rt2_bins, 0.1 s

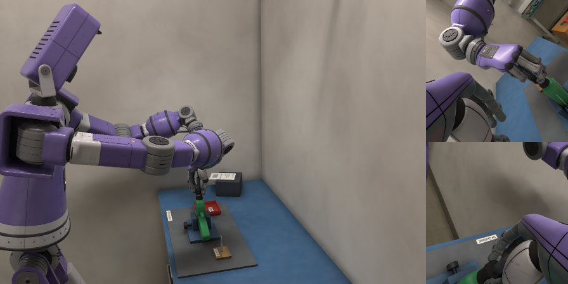R 490 36 174, 0 0 -100, -55 84 0, 22, tips 14 28 124, 24 65 125, 6 64 125, -10 43 55. L 565 165 235, 31 -29 -91, 1 95 -30, 18, tips 15 -30 125, 24 -63 125, 6 -63 125, -10 -40 66. Base. Camera 208 -1286 771, 24 93 -29, 96 -26 -4

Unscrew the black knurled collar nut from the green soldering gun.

0 128 128 128 127 128 92 192 128 128 128 128 129 128 128 129 128 128 128 128 128 128 128 128 128 128 207 128 128 128 128 128 128 128 128 128 128 128 128 128 128 128
